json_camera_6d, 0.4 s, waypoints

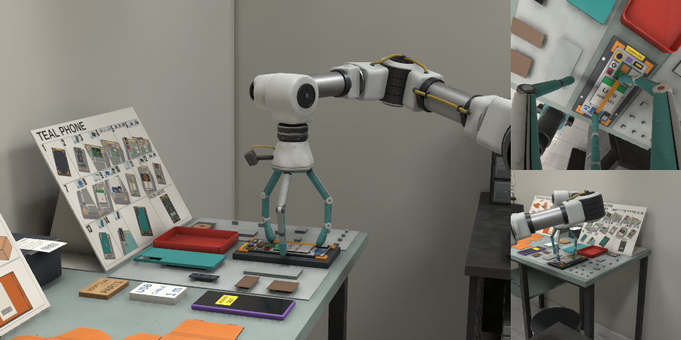R 70 141 1560, -1 98 19, 31 -18 93, 100, tips 0 -55 199, 50 28 200, -50 27 200. Base. Camera 476, 0 -98 -19
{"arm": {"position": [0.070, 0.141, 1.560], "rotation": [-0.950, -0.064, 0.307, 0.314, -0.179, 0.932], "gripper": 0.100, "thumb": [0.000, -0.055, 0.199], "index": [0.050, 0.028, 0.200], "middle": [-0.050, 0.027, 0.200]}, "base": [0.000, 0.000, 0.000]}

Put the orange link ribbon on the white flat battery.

{"arm": {"position": [0.071, 0.142, 1.562], "rotation": [-0.952, -0.062, 0.299, 0.305, -0.179, 0.935], "gripper": 0.085, "thumb": [0.000, -0.055, 0.199], "index": [0.032, 0.024, 0.199], "middle": [-0.033, 0.025, 0.199]}, "base": [0.000, 0.000, 0.000]}
